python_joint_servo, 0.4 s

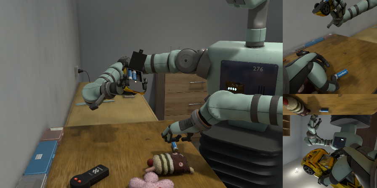R joints 21 84 -25 100 -22 108 -92, 388 -287 220, 28 68 67, -73 61 -32, 55, tips 11 4 104, 16 72 105, 2 72 105. L joints 87 33 -79 107 -121 45 -135, 378 -131 38, -37 -30 -88, -64 77 0, 18, tips 14 -18 91, 14 -60 92, 5 -37 62. Torso joints 232. Camera 1019 190 397, -78 -56 -27, -58 81 0
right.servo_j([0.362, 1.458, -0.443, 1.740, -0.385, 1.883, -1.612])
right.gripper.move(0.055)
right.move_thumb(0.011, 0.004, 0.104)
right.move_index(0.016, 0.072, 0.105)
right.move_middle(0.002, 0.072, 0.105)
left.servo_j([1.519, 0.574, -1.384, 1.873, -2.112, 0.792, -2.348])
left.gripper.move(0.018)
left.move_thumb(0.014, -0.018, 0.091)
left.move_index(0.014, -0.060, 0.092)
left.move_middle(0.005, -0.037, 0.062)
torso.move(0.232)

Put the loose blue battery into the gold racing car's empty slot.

right.servo_j([0.362, 1.458, -0.443, 1.740, -0.384, 1.882, -1.610])
right.gripper.move(0.040)
right.move_thumb(0.016, 0.056, 0.088)
right.move_index(0.017, 0.036, 0.095)
right.move_middle(0.004, 0.049, 0.100)
left.servo_j([1.517, 0.572, -1.388, 1.873, -2.122, 0.792, -2.343])
left.gripper.move(0.017)
left.move_index(0.014, -0.061, 0.092)
